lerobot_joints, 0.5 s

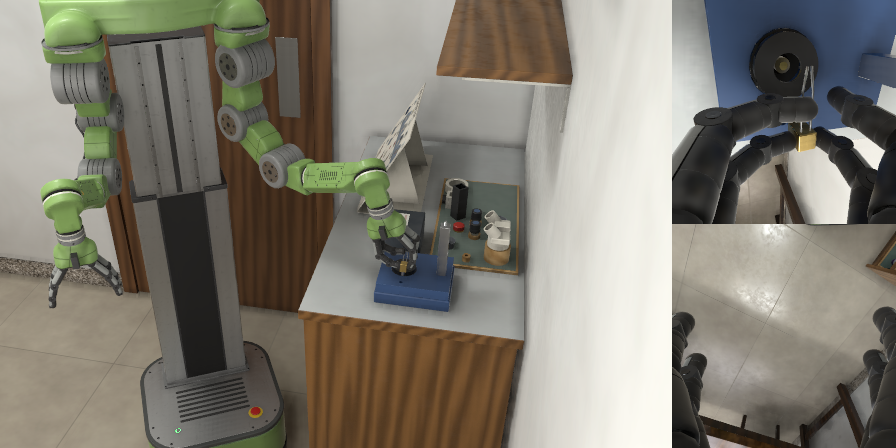R joints 14 -39 69 87 110 159 6, 372 -269 123, 0 0 -100, 0 100 0, 126, tips 18 -74 147, 18 74 147, -18 74 147, -18 -74 147. L joints 30 -9 56 64 125 123 -15, 460 477 106, 7 28 -96, 48 83 28, 10, tips 19 39 147, 18 13 127, -18 3 140, -18 30 148. Torso joints 842. Base. Camera 1807 -93 1155, -80 24 -54, 30 95 -1
{"right_j1.pos": 13.8, "right_j2.pos": -38.7, "right_j3.pos": 68.9, "right_j4.pos": 86.5, "right_j5.pos": 110.0, "right_j6.pos": 159.3, "right_j7.pos": 6.2, "right_grip.pos": 100, "right_thumb_x.pos": 18.4, "right_thumb_y.pos": -73.8, "right_thumb_z.pos": 146.7, "right_index_x.pos": 18.4, "right_index_y.pos": 73.7, "right_index_z.pos": 146.7, "right_middle_x.pos": -18.4, "right_middle_y.pos": 73.7, "right_middle_z.pos": 146.7, "right_ring_x.pos": -18.4, "right_ring_y.pos": -73.6, "right_ring_z.pos": 146.7, "left_j1.pos": 30.1, "left_j2.pos": -9.4, "left_j3.pos": 55.9, "left_j4.pos": 64.4, "left_j5.pos": 125.5, "left_j6.pos": 122.7, "left_j7.pos": -14.8, "left_grip.pos": 8, "left_thumb_x.pos": 18.6, "left_thumb_y.pos": 39.1, "left_thumb_z.pos": 146.7, "left_index_x.pos": 18.4, "left_index_y.pos": 13.1, "left_index_z.pos": 126.5, "left_middle_x.pos": -18.4, "left_middle_y.pos": 3.0, "left_middle_z.pos": 140.0, "left_ring_x.pos": -18.4, "left_ring_y.pos": 29.9, "left_ring_z.pos": 148.3, "t1.pos": 841.8, "forward.pos": 0.0, "left.pos": 0.0, "turn_left.pos": 0.0}

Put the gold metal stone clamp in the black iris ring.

{"right_j1.pos": 13.8, "right_j2.pos": -38.7, "right_j3.pos": 68.9, "right_j4.pos": 86.5, "right_j5.pos": 110.1, "right_j6.pos": 159.4, "right_j7.pos": 6.2, "right_grip.pos": 100, "right_thumb_x.pos": 18.4, "right_thumb_y.pos": -73.8, "right_thumb_z.pos": 146.7, "right_index_x.pos": 18.4, "right_index_y.pos": 73.6, "right_index_z.pos": 146.7, "right_middle_x.pos": -18.4, "right_middle_y.pos": 73.6, "right_middle_z.pos": 146.7, "right_ring_x.pos": -18.4, "right_ring_y.pos": -73.6, "right_ring_z.pos": 146.7, "left_j1.pos": 29.3, "left_j2.pos": -9.0, "left_j3.pos": 55.0, "left_j4.pos": 64.4, "left_j5.pos": 126.4, "left_j6.pos": 122.0, "left_j7.pos": -13.7, "left_grip.pos": 8, "left_thumb_x.pos": 18.6, "left_thumb_y.pos": 38.8, "left_thumb_z.pos": 146.6, "left_index_x.pos": 18.4, "left_index_y.pos": 12.5, "left_index_z.pos": 126.8, "left_middle_x.pos": -18.4, "left_middle_y.pos": 9.5, "left_middle_z.pos": 136.1, "left_ring_x.pos": -18.4, "left_ring_y.pos": 22.3, "left_ring_z.pos": 146.9, "t1.pos": 841.8, "forward.pos": -0.1, "left.pos": 0.2, "turn_left.pos": 0.0}
